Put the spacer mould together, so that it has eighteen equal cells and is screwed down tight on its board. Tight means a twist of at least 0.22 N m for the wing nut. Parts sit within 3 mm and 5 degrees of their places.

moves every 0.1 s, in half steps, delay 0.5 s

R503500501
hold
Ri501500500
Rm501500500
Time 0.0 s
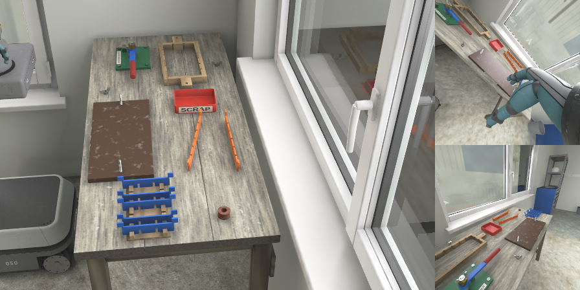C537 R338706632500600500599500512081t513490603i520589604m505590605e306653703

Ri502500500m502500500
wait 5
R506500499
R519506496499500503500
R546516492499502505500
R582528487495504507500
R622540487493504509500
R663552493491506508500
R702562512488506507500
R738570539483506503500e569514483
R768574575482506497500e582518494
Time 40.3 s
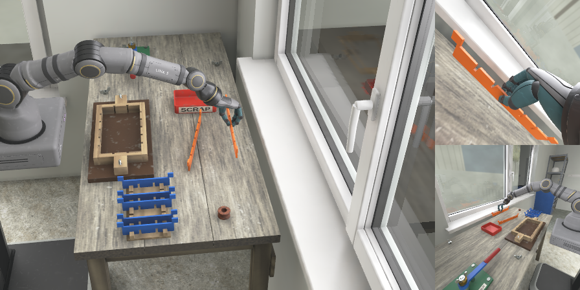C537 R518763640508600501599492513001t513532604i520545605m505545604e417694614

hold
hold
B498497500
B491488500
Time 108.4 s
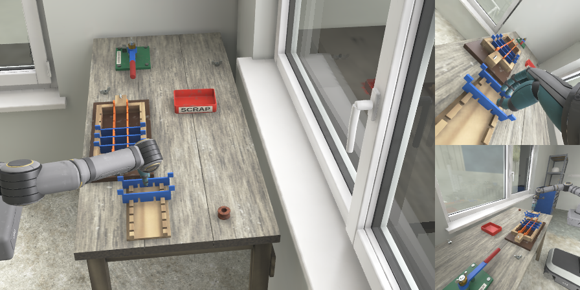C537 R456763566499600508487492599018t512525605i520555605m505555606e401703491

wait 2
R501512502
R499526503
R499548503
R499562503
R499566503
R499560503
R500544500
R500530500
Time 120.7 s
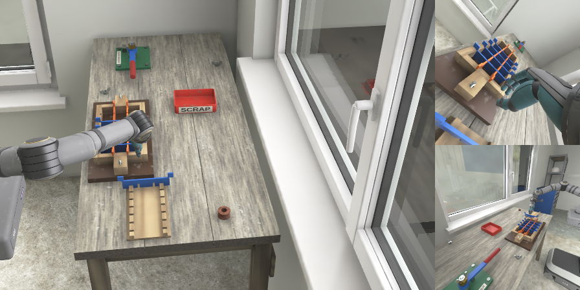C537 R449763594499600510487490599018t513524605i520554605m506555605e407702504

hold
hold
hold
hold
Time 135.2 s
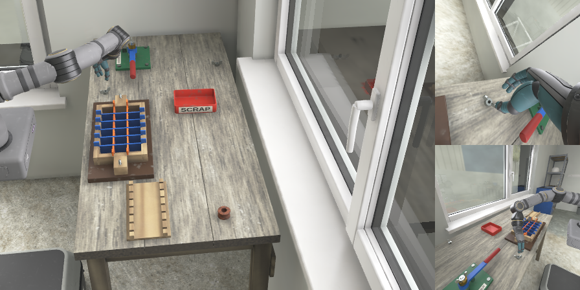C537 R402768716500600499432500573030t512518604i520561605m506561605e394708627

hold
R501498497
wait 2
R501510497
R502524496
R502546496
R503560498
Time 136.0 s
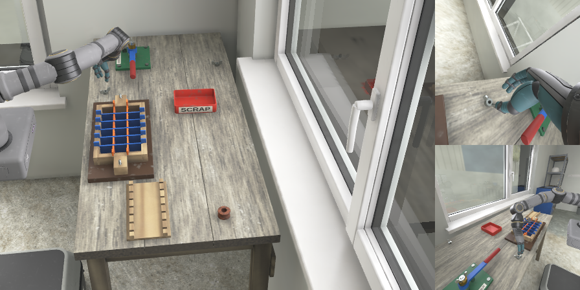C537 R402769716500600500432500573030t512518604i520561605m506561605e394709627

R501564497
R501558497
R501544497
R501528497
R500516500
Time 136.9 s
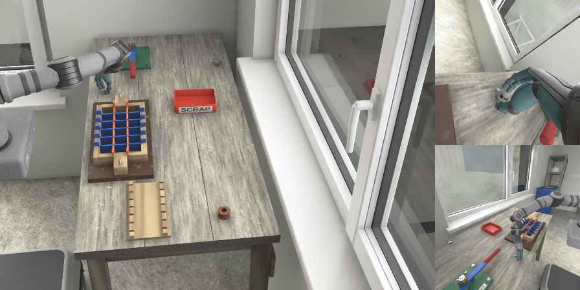C537 R402782716500600499432500573030t512518604i520561605m506561605e394716629

hold
Rt500503500i500497500m500497500
Rt500505500i500492500m500492500
Rm500495500
Rt500504500m500495500
Rt500504500i500495500m500496500
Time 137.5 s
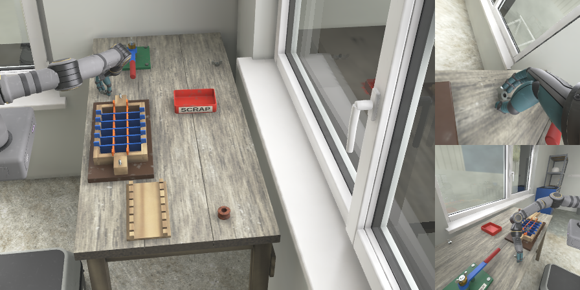C537 R402784716500600500432500573030t512518604i520561605m506561605e394716629

Rt500504500m500496500
Rt500504500
Rt501504499i500498499m500498499
Rt501510497i499495498m499495498
Rt502517494i499492497m499491496
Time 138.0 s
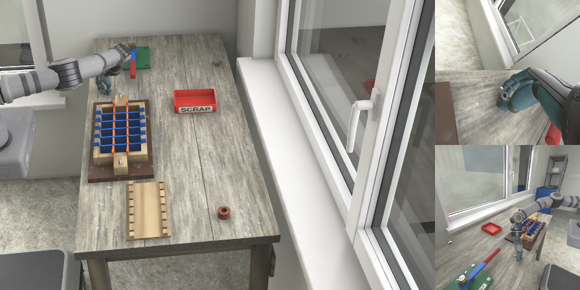C537 R402784716500600500432500573018t512523604i520554605m506554605e394716629

hold
Rt501517494i499492498m500490496
Rt500511497i499495499m500492497
hold
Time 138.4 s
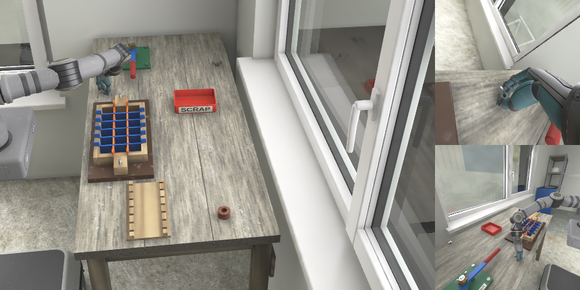C537 R402784716500600500432500573014t513525604i520551605m506552605e394716629

Rt500513496
Rt500511497i499497499m500494498
Rt500509497
R500498500t500510497
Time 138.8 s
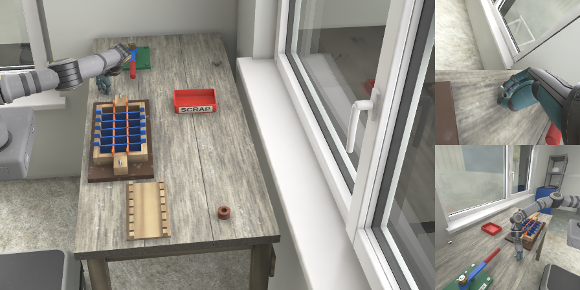C537 R402784716500600500432500573011t513527604i520549605m505552605e394716629

R500488500t500511496
R500476500t499510497
R499454498t499507498i499498499m500495498
R501434497t499508498i499497499m499494497e502472487
R500420496
R502414492500502500500t500510497
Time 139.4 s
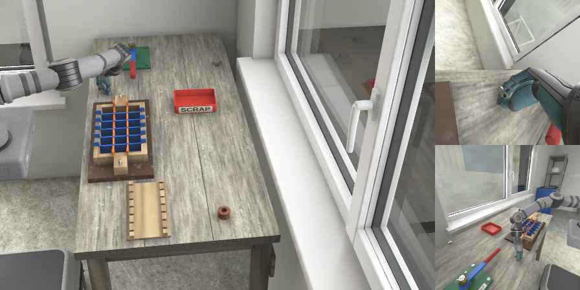C537 R402784716500600500432500573012t513526604i520550605m506551605e394716629

R506422474501508502500t501511497
R513434449501514502500i500496499m500494498
R523456414500524500500m500493497
R527474386500530500500t500512496
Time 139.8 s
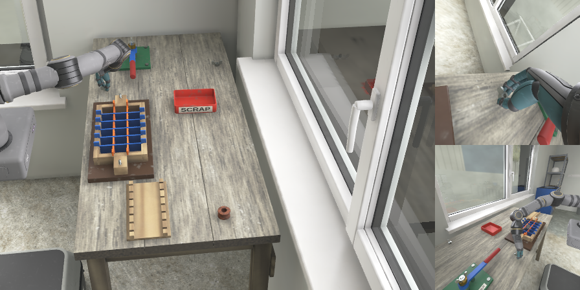C537 R402777716500600500432500573012t512526604i520550605m505552605e394712627

R533490367500536500500t500513496m500492497
R534496357501538502500t500514495i499494498m500491496e493456353
R535500351498540501500e479460358
R535500351498540501500t501513496
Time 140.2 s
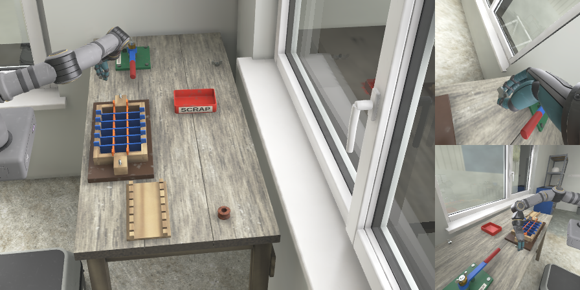C537 R404765711500600500436500577012t513527604i520550605m505552605e396704619

R535500351498540501500i499495498
R535500351500540500500
R535500351500540500500t500512497i499496499m500491497
R535500351500540500500m500492497
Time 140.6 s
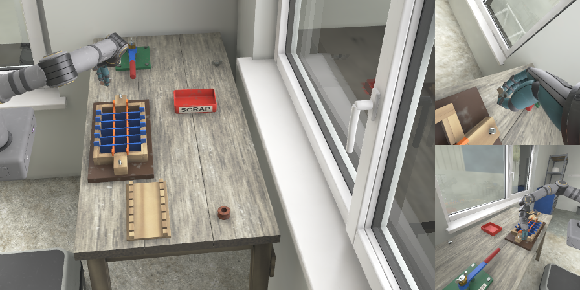C537 R409763691500600501452500588011t512527604i520549605m505552605e395696596

R536498353499540503500i499497499
R536498353499540503500t500510497i499498499m499494497
R536500353498540501500t500507498i499499500m499495498
R535500351498540501500t500503499i499500500m499496499
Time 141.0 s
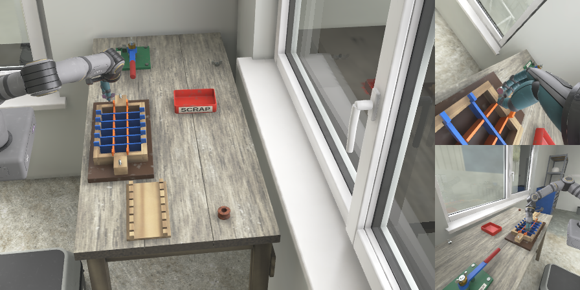C537 R415763667501600500472500596011t512527604i521548605m505552605e388690576

R535500351500540500500e425500437
R536500353500540500500e429504444
R536500353500540500500t500505499m500496498e431506452
R536500356498538501500e439506461
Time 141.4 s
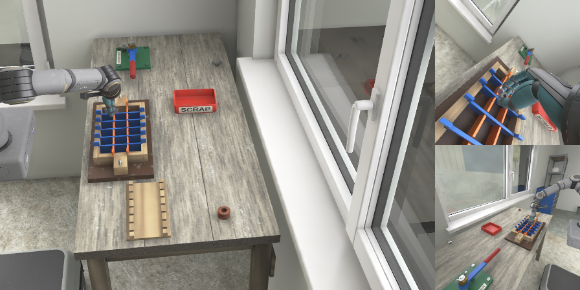C537 R421763644500600501494499600012t512526605i520549605m506552606e376687561

R532506369498534501500
R528514390498530501500
R518520423500522500500t501506498
R511522455
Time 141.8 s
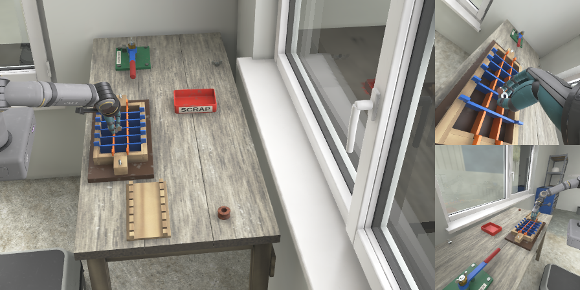C537 R427763621500600501517499599013t512525605i520550605m505552606e364687552

R505516476m500496498
Rt500508498i500497499m500494498
Rt500511497i500496499m500493497
Rt500512497m500492497
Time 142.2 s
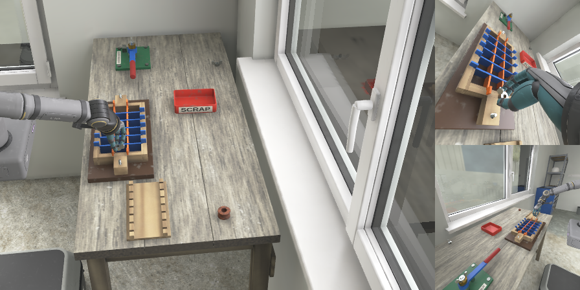C537 R432764601500600500535500594013t512525605i520550605m505551605e358689547

Ri499496499
Rt500510497i499497499
Rt500509497m500494497
Rt500507498i500498499m500495498
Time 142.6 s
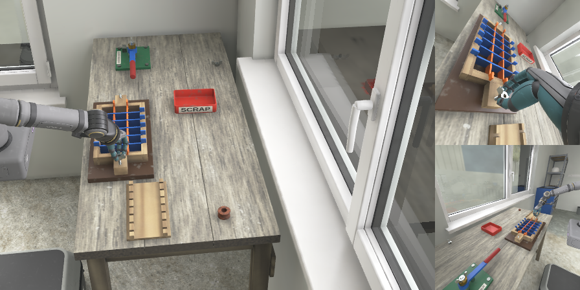C537 R433766596500600501538499592012t513526604i520550605m505551605e357690546

R501500502t500506498i500499499
R502500503i500499500
Rt500508498m499494498
Rt500510497i499497499m499493497
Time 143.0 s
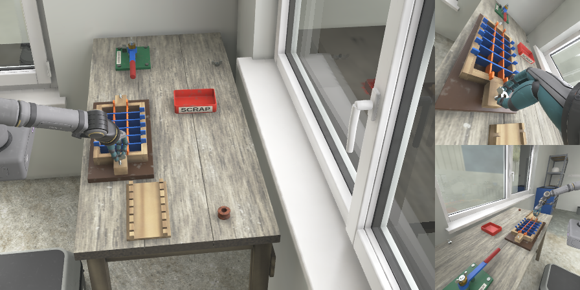C537 R433767596500600501538499592011t513526604i520549605m506552606e357690546

hold
hold
hold
hold
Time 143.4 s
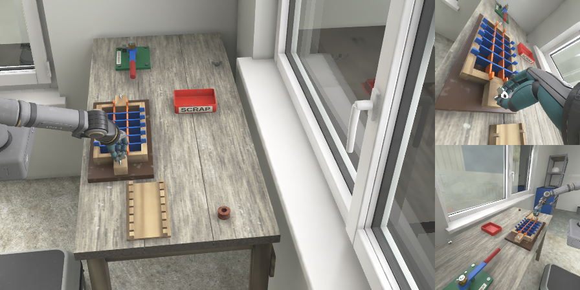C537 R433767597500600501538499592012t513526604i520550605m506552606e358690547

Rt500511497m500492497
hold
hold
R500502500499500498500
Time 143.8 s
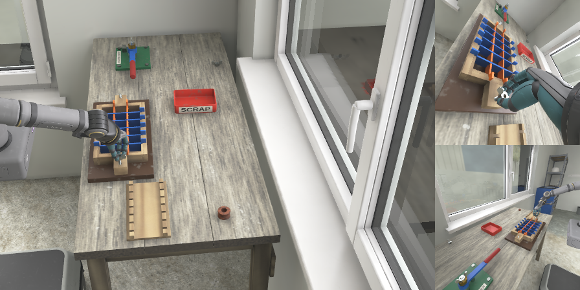C537 R433767597500600501538499592012t513526604i520549605m505551605e358690547

R498506501500500496500
R498510501t500510497
R499514503500500496500t500509498m499493497
R501514502i500498500
R501512502
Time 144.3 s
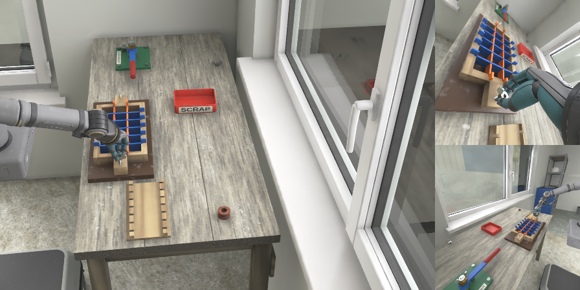C537 R433767597500600501538499592012t513526604i520549605m506552606e358690547

Rt500508498
Rt500507498i500499499m500494497
Rt499505499m500495498
Rt499504499i499500500m500496499
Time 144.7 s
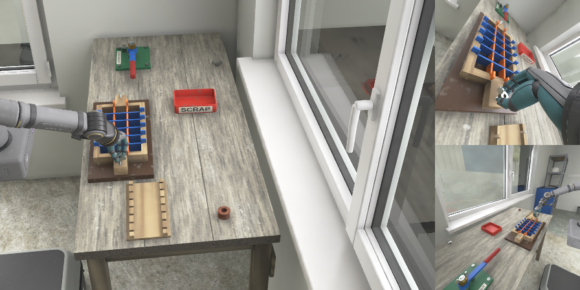C537 R433769597503600500538499592012t513526604i520549605m506551606e357691546

Rm499496498
Rt500506498
R500500500t500505499
R500504500
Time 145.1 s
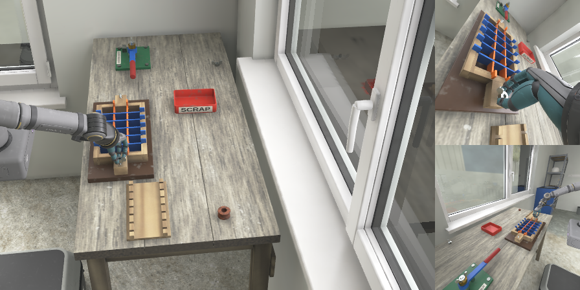C537 R433769597503600500538499592012t512526605i520549605m506551605e357691546

R500506500t500507498i500498499m500495498
R502508499t500508498
R502506499500504500500
R503504501500516500500
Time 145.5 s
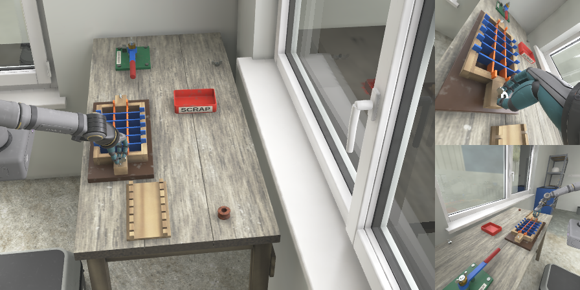C537 R433770597503600500538499592013t512525605i520550606m505551605e357691546

R501504502500532500500t500510497m500494497
R501502502500544500500t500511496i500497499m500493497
R503502501500550500500t500513496
R503502501500552500500t501515495i499496499m500491497
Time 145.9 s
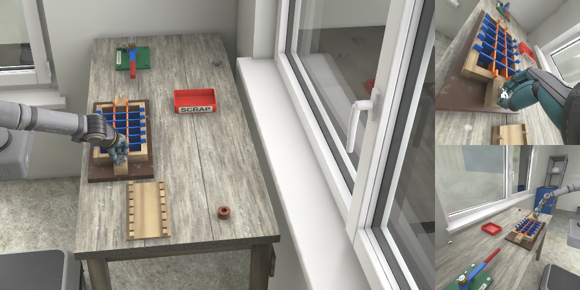C537 R433771597503600500539499592012t513526605i520549605m505551605e358692546

R503502501500552500500t502517494i499495499m499490496
R503502501500552500500t503518494
R503502501500550500500t503516495i499496499
R503500501500538500500t503515496i499497499m500491496
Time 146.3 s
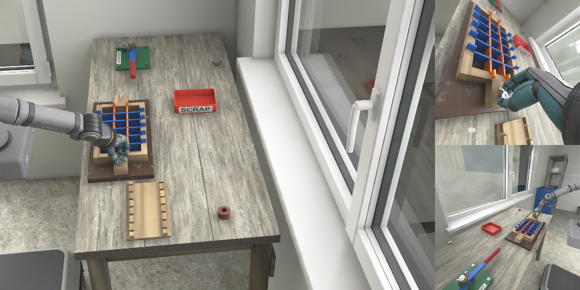C537 R433771597503600500556499583011t511526604i520549605m505551605e356686549

Rt503513496i499498499m500493497
Rt503511497i499499499
Rt503509498i499500500m500495498
Rt503508498
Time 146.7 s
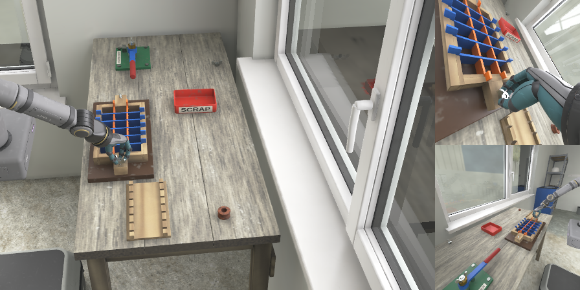C537 R433771597502600499577499564010t511526604i520548605m505551605e356675557

hold
Rt502507498m500496498
Rt500502500i500499500m500499500
Rt500499500i500500499m500501500
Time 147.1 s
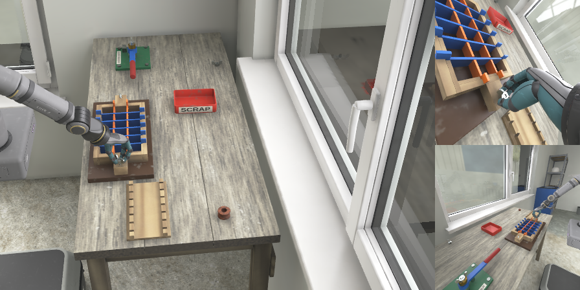C537 R433771597502600499583499556012t511526604i520549605m505551605e357672561

Rt500499500i500501500m500501500
Rt500499500i500502500m500502500
Rt500498500i500503500m500503500
Rt500495500i500507500m500506500
Rt501495500i500507500
Rt501498500
Rt501500500
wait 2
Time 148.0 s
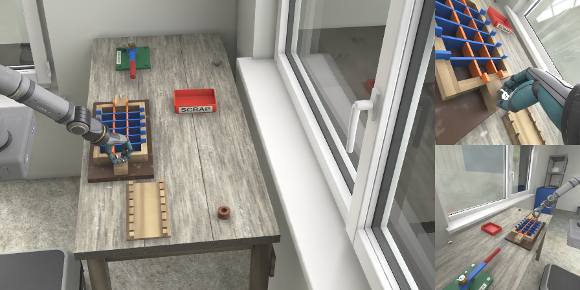C537 R433771597502600499583499556018t511523605i520552605m505554605e357672561

R500492500
R502484499
R502466499
R502454496501500502500
R503454494502500503500
R503460494503500505500
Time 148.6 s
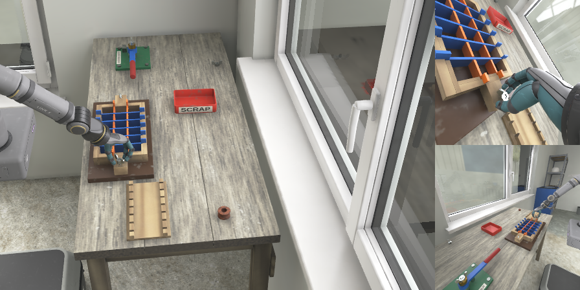C537 R433771597502600499583499556026t512520605i520558605m505559605e357672561

R502474496
hold
hold
hold
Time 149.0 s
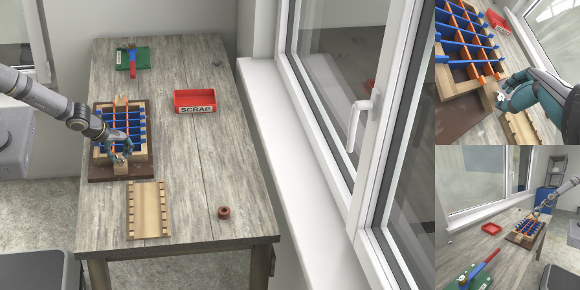C537 R433766597502600499583499556026t512520605i520558605m505559605e353670561

hold
Rt504502500i501504500m500501500
Rt525513498i502519500m500510502
Rt540530487i502541493m500536501
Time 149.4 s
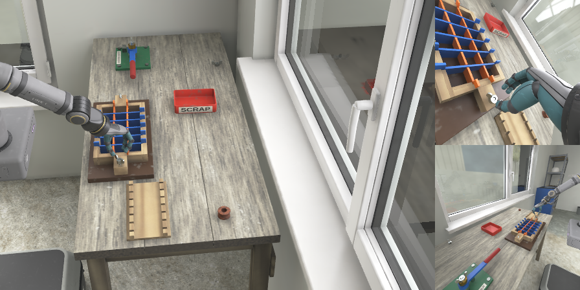C537 R433762596500600500583500556026t512520605i520558605m505559605e352670561

Rt538544473i501548483m499551493
Rt516550464i500538480m498551482
Rt494542467i500522483
Rt487525481i500511490m499514490
Rt495508493i499502499m500503498
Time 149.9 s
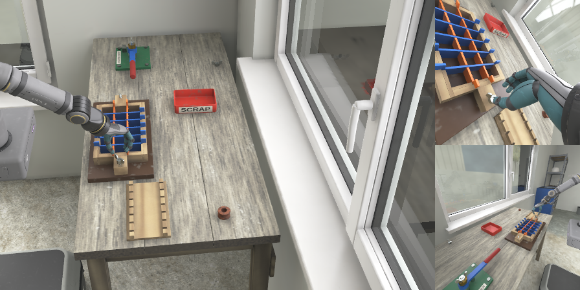C537 R433762596500600500583500556032t537531603i522579605m506573608e352670561

Rt497496504i495482515m499482511
Rt496483510i492454525m499443512
Rt487471510i493433518m501420484
Rt477463502i497445507m502438461
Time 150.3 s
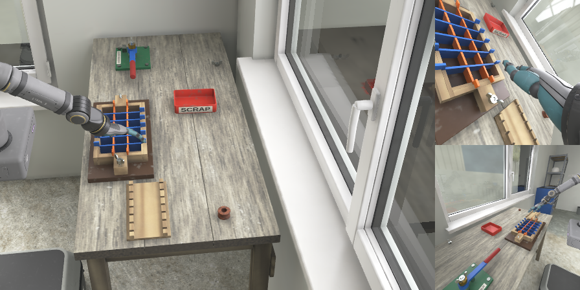C537 R433762596500600500583500556024t551584564i522619584m504623591e352670561

Rt476468495m502472462
Rt483479495i501487498m501494481
Ri500496499m500499494
Rt498497499
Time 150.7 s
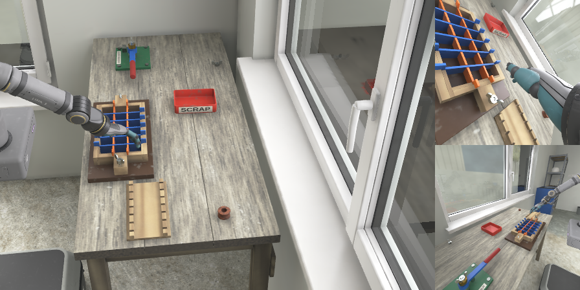C537 R433762596500600500583500556000t543571573i513576607m503565601e352670561

R506504503t498498499i501496499m500500499
R517510509
R525522511
R527532515
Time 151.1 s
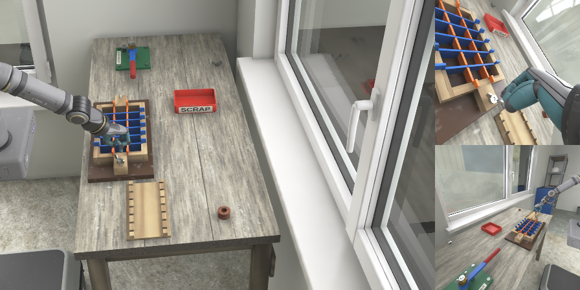C537 R433762596500600500583500556000t520539568i514545606m505537564e352670561

R522536511
R513536507
R506528490
R504516466
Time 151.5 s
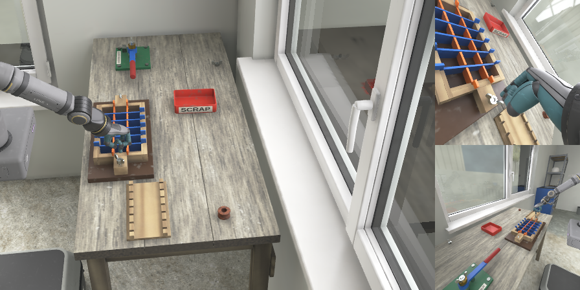C537 R435763597500600500583500556000t518538568i515541605m505537563e354670561

R491508452
R468502451
R450500473
R440500504i500498499
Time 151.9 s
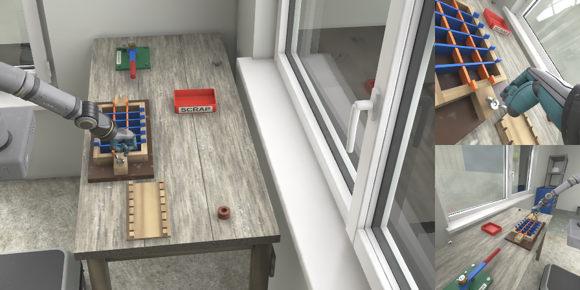C537 R438769598500600500583500556000t518538568i515541605m505537563e360673561

R452502534i500496499
R477502557i500496499
R509500561i500497499
R540500551i500497499
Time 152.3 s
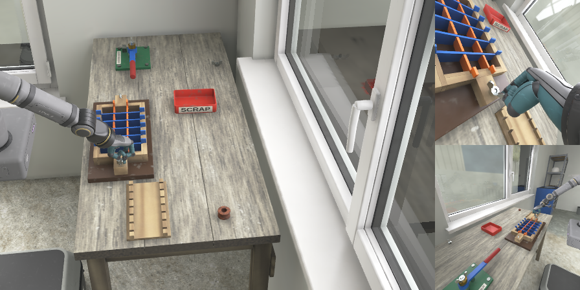C537 R434769592500600500583500556000t518538568i514543606m505537563e355674557

R559500519
R560502484i500499500
R542502456i500501500
R511500439
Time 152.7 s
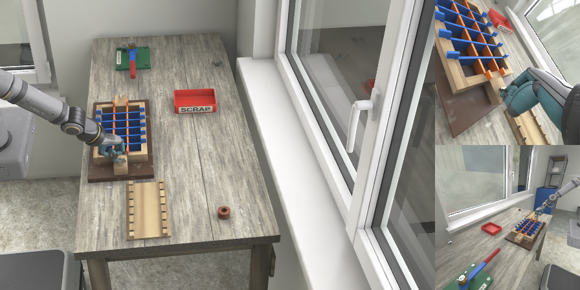C537 R429770598500600500583500556000t518537567i515539604m505537563e354671561

R479500443i499503501
R451500461
R439500493i500501500
R445500529
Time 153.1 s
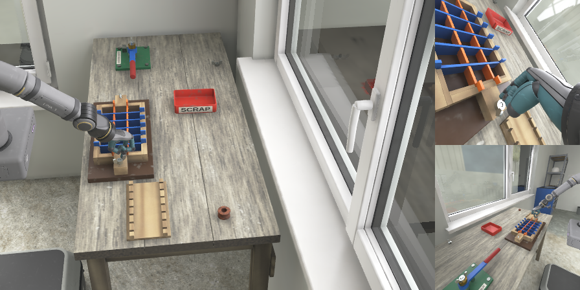C537 R437770598499600500583500556000t518537567i515535603m505537563e360673561

R469500552i500497499
R501502564i500498500
R532502553i500498500
R555502529i500498500
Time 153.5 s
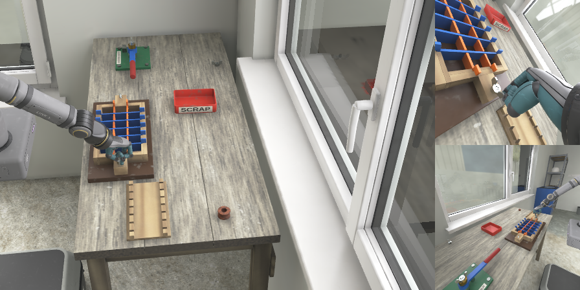C537 R432770592500600500583500556000t518537567i514542605m505537563e354674557

R562500492i499502501
R549500461i499504501
R520500443
R486500439
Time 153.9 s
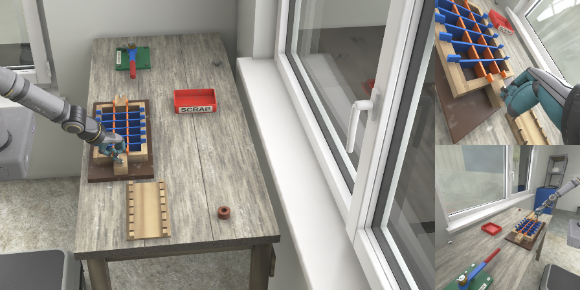C537 R430770599500600500583500556000t518537567i515538604m505537563e356670562

R458500457i499503501
R439500486i499503501
R443500521i499502501
R461502549i500499500
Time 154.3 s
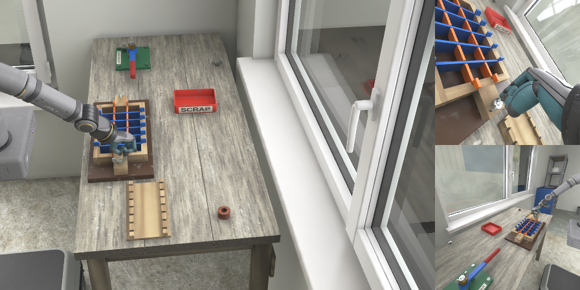C537 R438770597500600500583500556000t518537567i515539604m505537563e360674560

R494502563
R527502560i500499500
R550502536i500499500
R563502501
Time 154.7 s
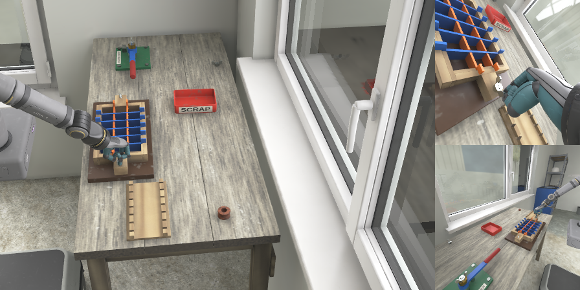C537 R431770592500600500583500556000t518537567i514544606m505537563e353673558

R553500468i499502501
R528500443
R493500439i499503501
R461500451i499503501
